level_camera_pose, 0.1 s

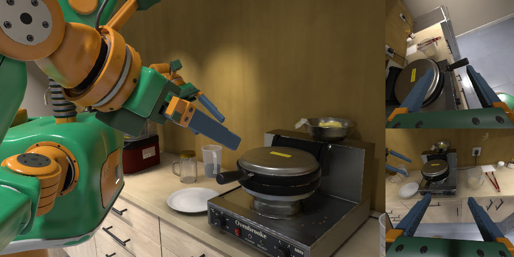R 9 78 355, 57 50 65, 67 18 -72, 80. L 32 144 720, 56 58 -59, -80 22 -55, 72. Camera 495, -1 21 98, 100 5 0
R502519339557550565567518428080 L508536430556558441420522445072

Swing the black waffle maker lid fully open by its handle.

L509540428555560442417533455072
